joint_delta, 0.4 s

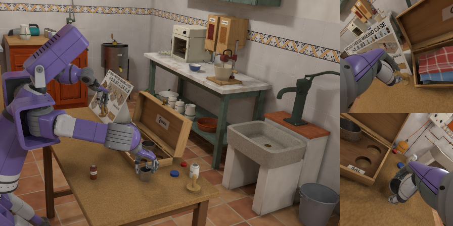R joints 123 52 -119 118 39 -62 93, 514 -193 44, 0 0 -100, 99 -13 0, 55, tips 15 10 124, 24 81 126, 7 80 125, -10 40 66. L joints 119 80 -90 112 59 -72 61, 513 397 167, 0 0 -100, -91 -41 0, 13, tips 16 -32 124, 22 -60 125, 4 -58 125, -13 -54 122. Torso joints 412. Base. Camera -147 -1449 877, 49 80 -35, 87 -49 8

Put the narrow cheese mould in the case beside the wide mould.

R500500500500500500500482t500500500i500491500m500498500r500500500 L500500500500500500500488t501482494i499513495m500508496r500499500 B500500500
